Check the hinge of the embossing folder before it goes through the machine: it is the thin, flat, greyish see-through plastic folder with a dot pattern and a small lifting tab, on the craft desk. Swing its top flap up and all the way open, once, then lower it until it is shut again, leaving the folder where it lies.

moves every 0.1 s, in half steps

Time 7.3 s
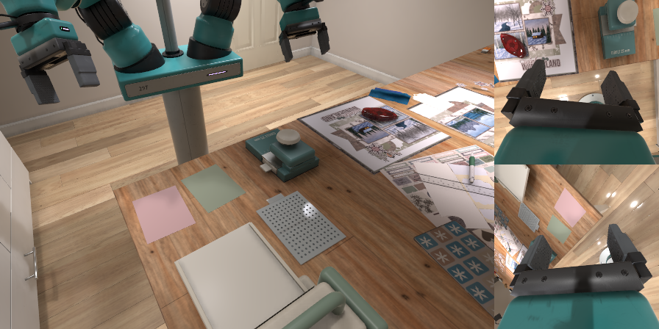C540 R418555367529585456408537511094 L538568444523578441404509474094

hold
L504504472500496500500
L511510429498490498500
L513516401498486498500
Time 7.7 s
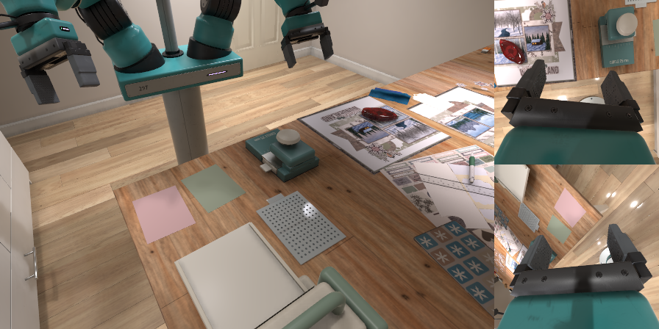C540 R418555367529585456408537511094 L539569434527577442405510469094

L510518392498486500500
L506522394500486500500
L499522399500486500500
L493526398500486502500
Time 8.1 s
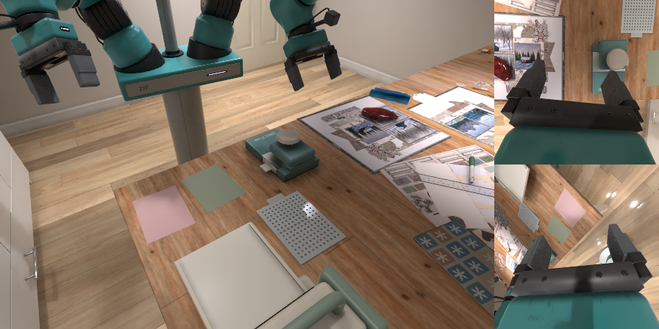C540 R418555367529585456408537511094 L540574411533577446409510459094

L487530398500488502500
L480532401500488502500
L476534406501488504500
L470538407501488504500
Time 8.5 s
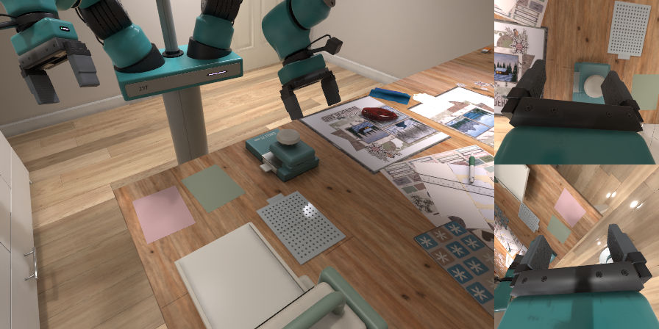C540 R418555367529585456408537511094 L535582389536579450413508450094

L461542408501488504500
L457542414503490506500
L450546415503490508500
L445548422503490508500
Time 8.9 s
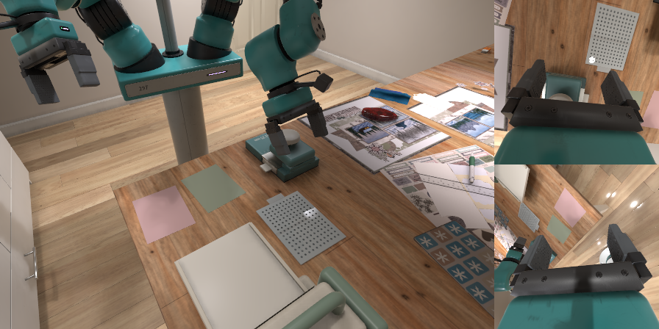C540 R418555367529585456408537511094 L526592370535582456418505443094

L437550425503492508500
L434550431503494510500
L432552435504494513500
L447536455503496508500
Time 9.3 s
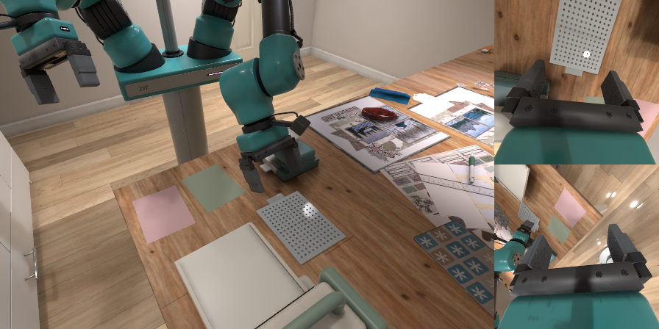C540 R418555367529585456408537511094 L511603356531587460420501439094

L476516481
hold
L500500500
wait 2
L502502500500500500480
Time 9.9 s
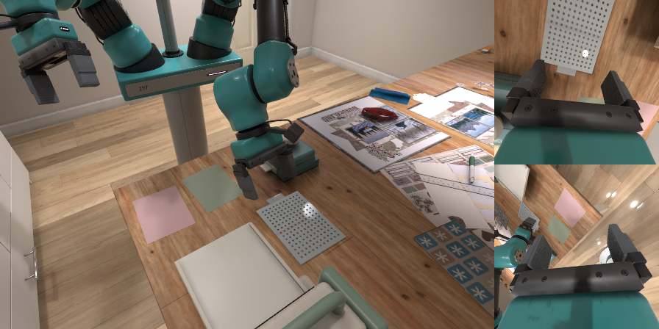C540 R418555367529585456408537511094 L509604355531586460420500439094

L504518499
L509534495500498500500
L511542493
L511542495
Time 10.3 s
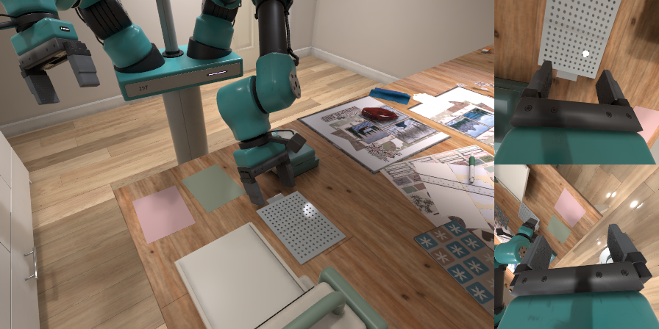C540 R418555367529585456408537511094 L511610354531587461421500439074

L506532497
L500520498
hold
L500508500
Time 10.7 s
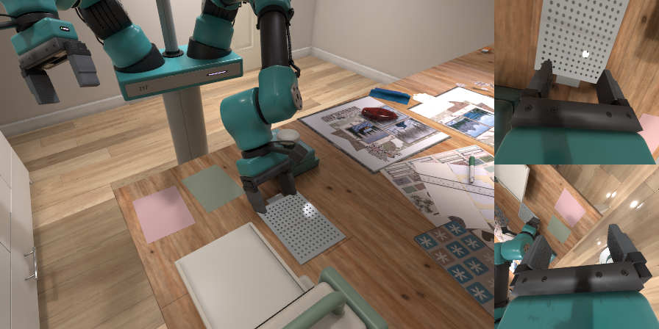C540 R418555367529585456408537511094 L512614353531586460421500439074

hold
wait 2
L500504500500500500497
L500502500
L500502500502500500497
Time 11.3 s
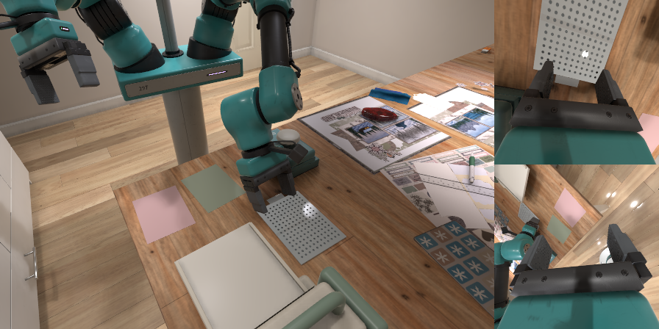C540 R418555367529585456408537511094 L512614353530586460421499439071

hold
L500502500500500500497
hold
L500500500500500500497
